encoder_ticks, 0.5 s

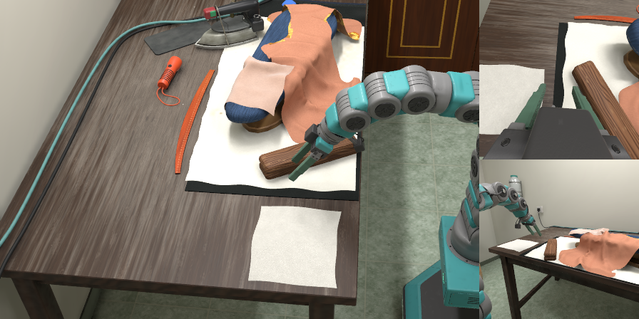R joints -7 0 -9 18 11 24 15, 563 149 877, 58 -1 -82, -2 -100 0, 54. Torso joints 206. Camera 426 1395 2047, 16 -72 -67, -99 -15 -7
1967,2053,1942,2253,2170,2320,2213,54,206

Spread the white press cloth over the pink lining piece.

1897,2053,1889,2264,2234,2307,2292,54,206
